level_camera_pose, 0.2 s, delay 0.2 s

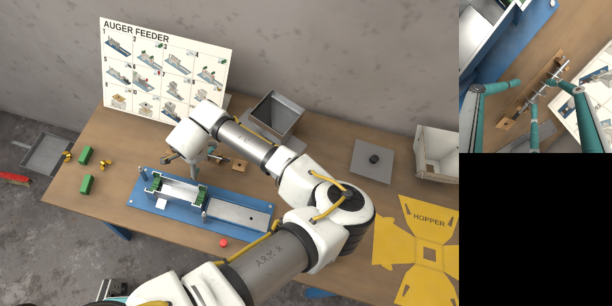R -61 889 450, 3 94 34, 6 -35 94, 62, tips 0 -44 200, 31 14 204, -31 15 204. Base. Camera 933, 4 89 46, 100 -4 0
R485722363503594534506465594062t500500500i500500500m500500500 B500500500

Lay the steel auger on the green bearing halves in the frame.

R481703351503594534506466594047i481496497m519496497
